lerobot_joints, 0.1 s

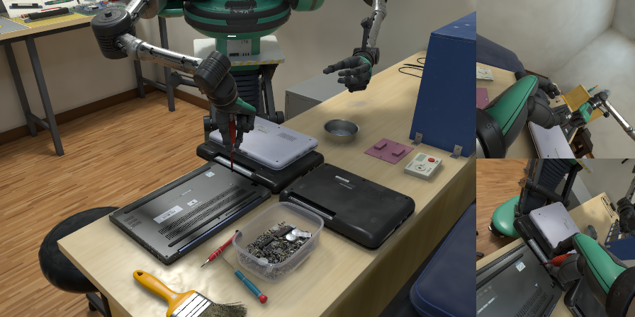R joints 82 26 -81 74 106 -92 -106, 490 -69 95, 13 1 -99, -87 49 -11, 9, tips 15 33 124, 24 58 126, 6 56 125, -10 43 56, -22 42 51. L joints -66 59 31 138 41 22 95, 363 212 207, 37 -93 -2, -93 -36 -3, 42, tips 15 -18 124, 23 -75 126, 6 -75 125, -10 -40 66, -21 -39 60. Torso joints 228. Base. Camera 1373 -137 584, -85 8 -51, 11 99 -2
{"right_j1.pos": 81.7, "right_j2.pos": 26.4, "right_j3.pos": -80.5, "right_j4.pos": 73.6, "right_j5.pos": 105.9, "right_j6.pos": -92.2, "right_j7.pos": -105.9, "right_grip.pos": 10, "right_thumb_x.pos": 15.4, "right_thumb_y.pos": 33.1, "right_thumb_z.pos": 124.0, "right_index_x.pos": 23.5, "right_index_y.pos": 58.5, "right_index_z.pos": 125.7, "right_middle_x.pos": 5.9, "right_middle_y.pos": 56.4, "right_middle_z.pos": 124.7, "right_ring_x.pos": -9.8, "right_ring_y.pos": 43.5, "right_ring_z.pos": 55.8, "right_little_x.pos": -21.6, "right_little_y.pos": 42.3, "right_little_z.pos": 50.5, "left_j1.pos": -66.2, "left_j2.pos": 58.6, "left_j3.pos": 31.3, "left_j4.pos": 137.5, "left_j5.pos": 41.0, "left_j6.pos": 22.2, "left_j7.pos": 94.9, "left_grip.pos": 44, "left_thumb_x.pos": 14.5, "left_thumb_y.pos": -18.1, "left_thumb_z.pos": 124.5, "left_index_x.pos": 23.2, "left_index_y.pos": -74.8, "left_index_z.pos": 125.6, "left_middle_x.pos": 5.9, "left_middle_y.pos": -74.9, "left_middle_z.pos": 125.4, "left_ring_x.pos": -10.2, "left_ring_y.pos": -40.4, "left_ring_z.pos": 66.1, "left_little_x.pos": -21.4, "left_little_y.pos": -38.8, "left_little_z.pos": 59.6, "t1.pos": 227.9, "forward.pos": 0.0, "left.pos": 0.0, "turn_left.pos": 0.0}

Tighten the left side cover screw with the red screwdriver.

{"right_j1.pos": 78.5, "right_j2.pos": 34.0, "right_j3.pos": -77.9, "right_j4.pos": 83.5, "right_j5.pos": 103.2, "right_j6.pos": -79.0, "right_j7.pos": -82.0, "right_grip.pos": 1, "right_thumb_x.pos": 17.1, "right_thumb_y.pos": 49.1, "right_thumb_z.pos": 119.0, "right_index_x.pos": 21.6, "right_index_y.pos": 47.7, "right_index_z.pos": 121.3, "right_middle_x.pos": 5.9, "right_middle_y.pos": 53.2, "right_middle_z.pos": 123.6, "right_ring_x.pos": -9.9, "right_ring_y.pos": 43.6, "right_ring_z.pos": 55.7, "right_little_x.pos": -21.2, "right_little_y.pos": 42.4, "right_little_z.pos": 50.5, "left_j1.pos": -66.1, "left_j2.pos": 58.6, "left_j3.pos": 31.3, "left_j4.pos": 137.6, "left_j5.pos": 41.0, "left_j6.pos": 22.1, "left_j7.pos": 94.8, "left_grip.pos": 44, "left_thumb_x.pos": 14.6, "left_thumb_y.pos": -18.2, "left_thumb_z.pos": 124.5, "left_index_x.pos": 23.2, "left_index_y.pos": -74.9, "left_index_z.pos": 125.5, "left_middle_x.pos": 5.9, "left_middle_y.pos": -75.0, "left_middle_z.pos": 125.4, "left_ring_x.pos": -10.2, "left_ring_y.pos": -40.5, "left_ring_z.pos": 65.6, "left_little_x.pos": -21.1, "left_little_y.pos": -38.8, "left_little_z.pos": 59.6, "t1.pos": 227.7, "forward.pos": 0.0, "left.pos": 0.0, "turn_left.pos": 0.0}
